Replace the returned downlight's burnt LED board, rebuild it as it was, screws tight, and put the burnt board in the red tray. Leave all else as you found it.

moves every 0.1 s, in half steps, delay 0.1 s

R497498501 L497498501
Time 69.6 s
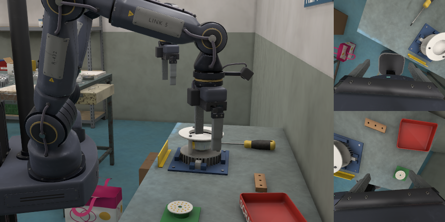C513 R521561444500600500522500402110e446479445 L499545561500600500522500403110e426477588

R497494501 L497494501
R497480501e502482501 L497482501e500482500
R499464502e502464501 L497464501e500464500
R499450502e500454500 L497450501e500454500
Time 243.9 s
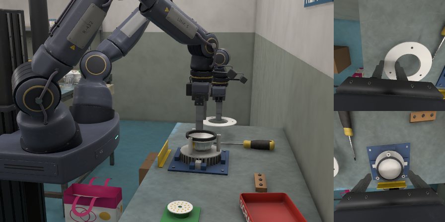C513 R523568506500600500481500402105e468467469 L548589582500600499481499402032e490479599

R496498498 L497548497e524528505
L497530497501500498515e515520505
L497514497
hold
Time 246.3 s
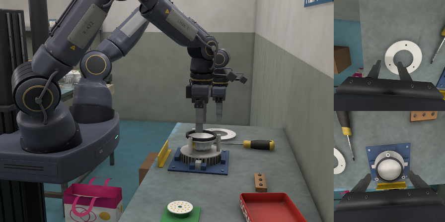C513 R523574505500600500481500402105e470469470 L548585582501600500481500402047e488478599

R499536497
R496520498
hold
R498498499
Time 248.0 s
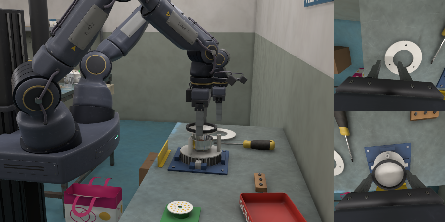C513 R523573505500600500480500402092e470469469 L548585582501600500481500402047e488478599

R497498497 L498494499
R494490489 L496470498
R494482475 L497444497
R489486447 L494420489
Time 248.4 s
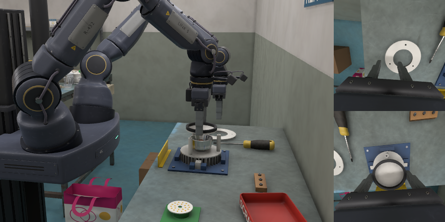C513 R523572504500600500481500402092e469468469 L548581582501600500481500402047e487477599

R485494418 L491414476500500500535
R482498395 L483424455
R481498383 L477444434
R479502383 L470470413
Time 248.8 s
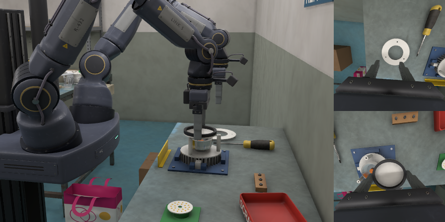C513 R520570483500600500480501402092e463464456 L545565573501600500481500402070e479468596

R480506385 L465486395
R483520399 L462496388
R486538421 L463500390499500502500
R488568444 L463500388e519502463
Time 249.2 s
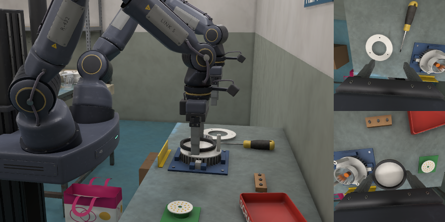C513 R517574464500600501480501402092e459464448 L539563554501600500481500402082e479466590

R495588469 L463498390e521504459
R497588488 L463498390e520504452
R497574497 L463498390e521504446
R497554501 L463498390e522506442
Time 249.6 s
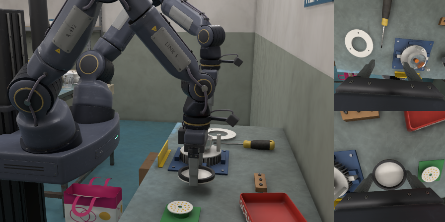C513 R516591458500600500480500402092e467470446 L531563531500600500481500402082e483466581

R497536501500500500513 L463500395e521510439
L469500411
R500502500 L475502429
R499500502 L484512453
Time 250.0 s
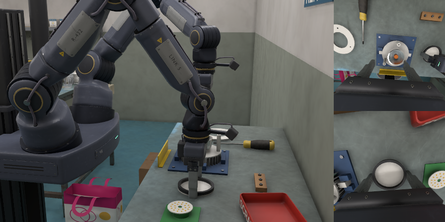C513 R516597458500600500480500402094e472474446 L525563510500600500481500402082e486468570

L490524473
L496522489500500500500
R498496499 L496514498
R498474499 L499508502
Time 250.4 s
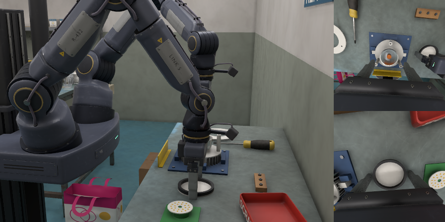C513 R516597458500600500480500402105e472475446 L523567505500600500481500402082e489470564

R499450502 L499506502
R499440502
R497448501
R497466501
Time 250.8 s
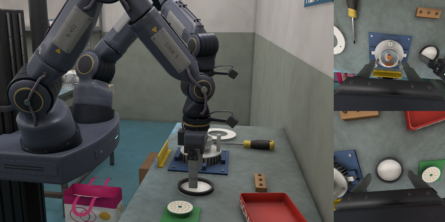C513 R516588458500600500480500402105e467470446 L523568505500600500481500402082e489470564

hold
hold
hold
hold
hold
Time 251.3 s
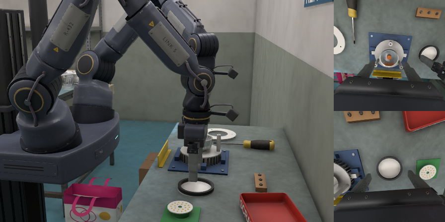C513 R516585458500600500480500402105e465469446 L523568505500600500481500402082e489470564

R501498503 L497498503
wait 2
R497500501
hold
L499504502
L499522502
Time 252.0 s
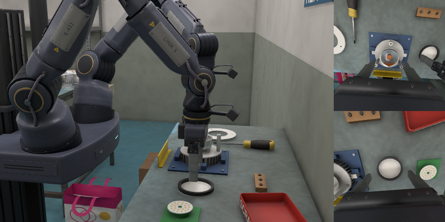C513 R516586458500600500480500402105e465469446 L523568505500600500481500402082e489470564

L497542501
L497554501
L497554501
L499542502
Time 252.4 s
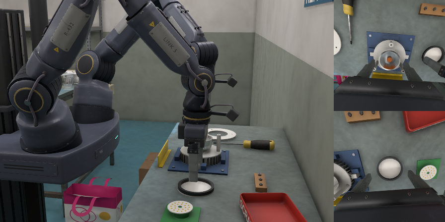C513 R516586458500600500480500402105e465469446 L523576505500600500481500402082e492472562

L497530501
L498512499
hold
L500498500
